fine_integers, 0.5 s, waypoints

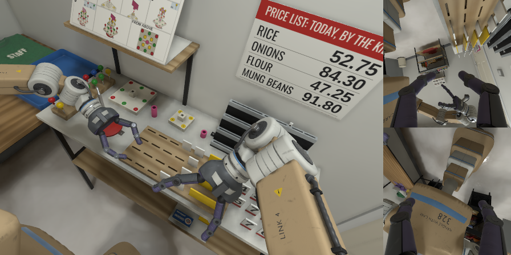R 329 -44 1151, -62 22 -75, 13 -92 -37, 126, tips 0 -74 146, 0 74 147. L 375 217 1055, 14 -88 -45, 98 5 21, 46, tips 0 31 146, 0 -31 147. Base. Camera 201 -118 1617, 52 37 -77, 69 -72 12
32930,-4421,115146,-26508,-3489,8965,12610,0,-7438,14612,0,7363,14674,37479,21696,105459,15502,14354,-7222,4574,0,3114,14613,0,-3120,14693,0,0,0

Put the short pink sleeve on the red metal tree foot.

33204,-4539,115046,-26495,-3482,8997,12610,0,-7436,14613,0,7360,14675,37720,21568,105394,15510,14359,-7240,4583,0,3160,14657,0,-3084,14707,7816,-2923,1364
